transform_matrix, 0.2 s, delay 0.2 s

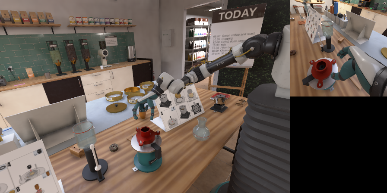R 488 -483 1023, 39 31 -87, 63 -78 0, 65, tips 15 8 125, 24 88 125, 6 87 125, -10 40 66, -22 39 59. Base. Camera 850 1 1380, -57 -73 -37, -77 64 -7
matrix: 0.674 0.626 0.391 0.488 0.544 -0.779 0.311 -0.483 0.499 0.003 -0.866 1.023; gripper: 0.065; thumb: 0.015 0.008 0.125; index: 0.024 0.088 0.125; middle: 0.006 0.087 0.125; ring: -0.010 0.040 0.066; little: -0.022 0.039 0.059
base: 0.000 0.000 0.000

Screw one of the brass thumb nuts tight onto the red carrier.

matrix: 0.618 0.761 0.198 0.463 0.728 -0.649 0.220 -0.530 0.296 0.007 -0.955 0.973; gripper: 0.039; thumb: 0.015 0.018 0.125; index: 0.024 0.076 0.125; middle: 0.006 0.075 0.125
